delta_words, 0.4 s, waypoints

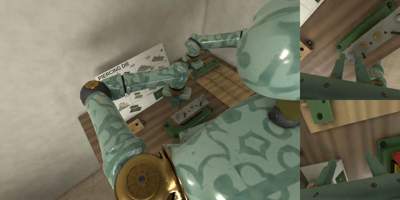R 159 664 669, 0 100 0, 57 0 -82, 68. L 51 612 426, 0 100 3, 95 1 -31, 24. Base. Camera 779, -9 79 61, 99 12 0

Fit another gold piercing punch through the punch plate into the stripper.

R right 0 L left 142 up 2 near 25 tipnear 1 cw 16 open 4
